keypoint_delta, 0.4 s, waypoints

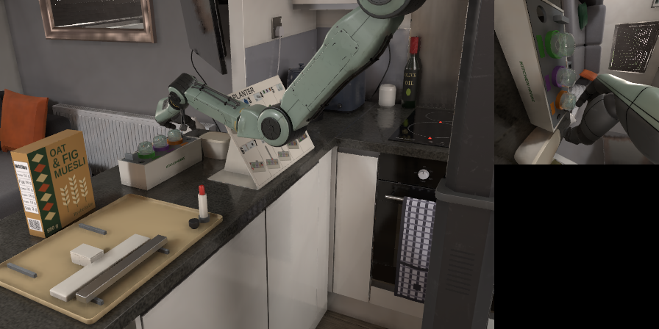R -238 456 1532, 31 63 71, -93 7 35, 36, tips 20 17 149, 19 93 149, 8 53 89, -13 48 79. Base. Camera 603, -1 37 93, 100 4 0

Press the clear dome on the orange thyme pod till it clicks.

R499509503511500492503506495t500500500i502504501m500500500r500500500 B500500500
